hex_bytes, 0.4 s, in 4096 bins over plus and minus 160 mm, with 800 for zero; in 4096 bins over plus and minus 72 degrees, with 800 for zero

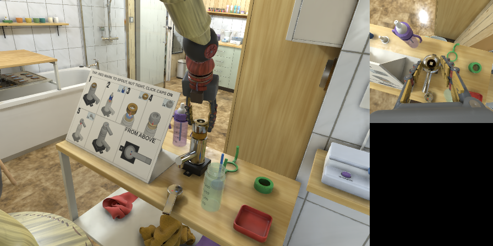R 75 319 686, 12 90 42, 96 0 -28, 53. Camera 503, 3 43 90, 100 -8 0

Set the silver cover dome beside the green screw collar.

8EF9C96BE8357F0795AD4
